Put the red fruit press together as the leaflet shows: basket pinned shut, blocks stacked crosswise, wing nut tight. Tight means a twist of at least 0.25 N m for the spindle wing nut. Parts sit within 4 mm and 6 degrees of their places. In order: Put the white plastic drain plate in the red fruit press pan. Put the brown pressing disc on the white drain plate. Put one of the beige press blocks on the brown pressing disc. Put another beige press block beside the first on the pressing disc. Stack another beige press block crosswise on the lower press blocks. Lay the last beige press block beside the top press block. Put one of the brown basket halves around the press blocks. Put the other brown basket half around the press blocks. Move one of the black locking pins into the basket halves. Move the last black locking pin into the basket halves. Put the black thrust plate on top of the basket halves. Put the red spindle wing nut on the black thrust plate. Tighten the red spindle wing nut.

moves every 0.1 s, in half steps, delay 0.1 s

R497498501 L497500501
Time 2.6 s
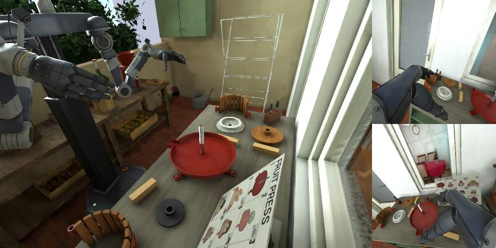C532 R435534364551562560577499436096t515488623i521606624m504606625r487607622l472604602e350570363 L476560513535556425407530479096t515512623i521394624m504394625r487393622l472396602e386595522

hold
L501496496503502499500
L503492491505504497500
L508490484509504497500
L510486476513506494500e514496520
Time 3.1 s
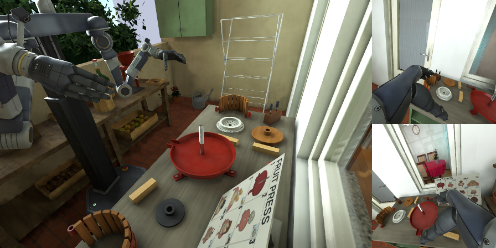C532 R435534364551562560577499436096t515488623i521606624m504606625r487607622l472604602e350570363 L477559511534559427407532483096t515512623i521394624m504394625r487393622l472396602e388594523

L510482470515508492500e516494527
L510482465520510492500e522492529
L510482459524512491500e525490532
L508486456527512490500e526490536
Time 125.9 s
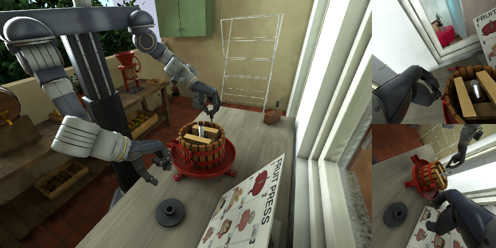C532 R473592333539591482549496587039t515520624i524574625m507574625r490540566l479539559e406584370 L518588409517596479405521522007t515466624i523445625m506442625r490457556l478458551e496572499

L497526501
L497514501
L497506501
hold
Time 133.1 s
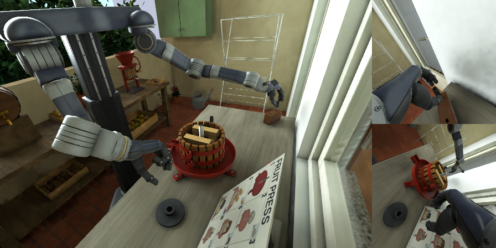C532 R473592333539591482549496587039t515520624i524574625m507574625r490540566l479539559e406584370 L617611468541591494424530443032t515477625i524430626m506429626r490459565l479461559e506563493

Lt500495500i500507500m500505500
L496498501t500494500m500506500
Li500508499m500506499
Lt500495500i500508499m500506499
Lt500496500i500507500m500505500
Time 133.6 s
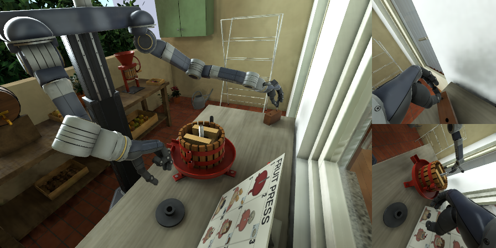C532 R473592333539591482549496587039t515520624i524574625m507574625r490540566l479539559e406584370 L617611468541591494424530443020t515471625i524437626m506435626r490459565l479461559e506564493

Lt500496500i500505500m500504500
Lt500495500i500506500m500505500
Lt500499500m500505500
Lt501496499i499503499m500501499
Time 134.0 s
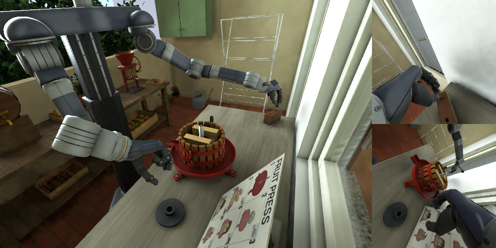C532 R473592333539591482549496587039t515520624i524574625m507574625r490540566l479539559e406584370 L617611468541591494424530443011t515468625i524444626m506440625r490459565l479461559e506564493

Lt501489497i498504498m500503498r500500499l500499499
Lt502482494i498506497m500506497r500500497l501500497
Lt502482493i498508496m500507496l501499497
Lt502482494i498510496m499509496r500500497
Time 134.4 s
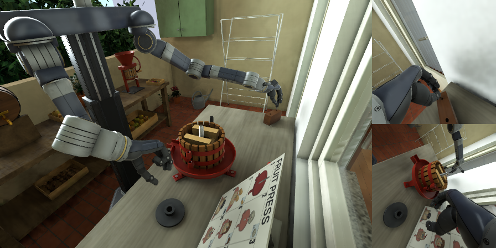C532 R473592333538591482549496587039t515520624i524574625m507574625r490540566l479539559e406584370 L617611468540591494424530443008t515466624i523445626m506441625r490459564l479461557e506564493

Lr500500497l501500498
Ll500500498
Li498509497r500500497l500500498
hold
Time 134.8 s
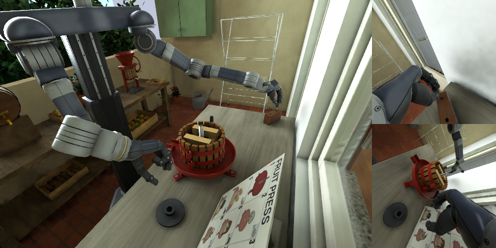C532 R473592333539591482549496587039t515520624i524574625m507574625r490540566l479539559e406584370 L617611468540591494424530443007t515465624i523446625m506441625r490459561l479461555e506564493

L498494499r500499497l500499498
L496478501
L496462501
L496450501t501483494r499499498l500499499e506484513
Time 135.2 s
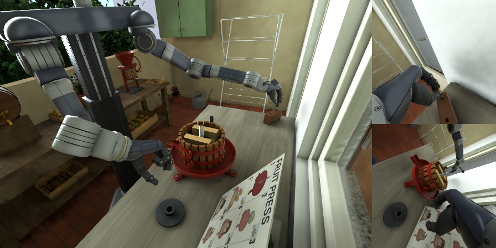C532 R473592333538591482549496587039t515520624i524574625m507574625r490540566l479539559e406584370 L617609468540591494424530443006t515465624i523446625m505441625r490459558l479460553e506563494

L496444501
L494442500
L489442496
L473440480500506500500
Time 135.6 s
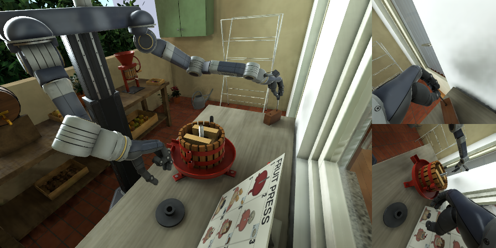C532 R473592333539591482549496587039t515520624i524574625m507574625r490540566l479539559e406584370 L616597468541591495424531443006t515465624i523447625m505441625r490458556l478459551e507560497

L453438463500514500500i499506497m500510496r500499500l500500499
L439436454500518500500e489500526
L433432448499518502500e492496523
L432430445499518502500e497494516
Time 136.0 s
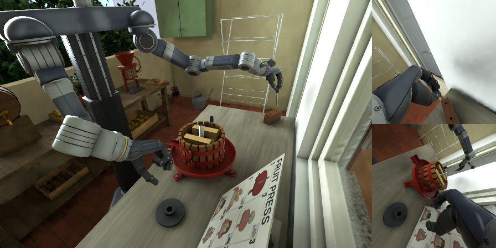C532 R473592333538591482549496587039t515520624i524574625m507574625r490540566l479539559e406584370 L608585461540591491419531449005t515465624i524448625m505441625r490457556l478458551e504561502

L432432444502520501500e501492511
L431434443502520501500e504488506
L429436440499520502500e508486501
L427440440499522502500e511486497
